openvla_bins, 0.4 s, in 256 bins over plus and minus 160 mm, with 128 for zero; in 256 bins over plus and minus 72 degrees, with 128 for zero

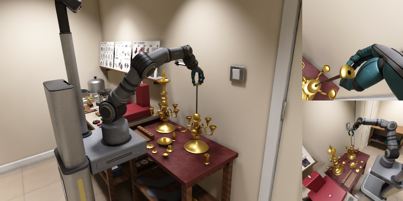R 268 -100 1181, 6 95 30, 83 -22 52, 29, tips 13 17 104, 20 58 105, 6 59 105. Base. Camera 704, -6 -95 -31

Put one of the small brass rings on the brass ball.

129 147 133 142 124 137 46 128 128 128 128 128 128 128 128 128 128 128 128
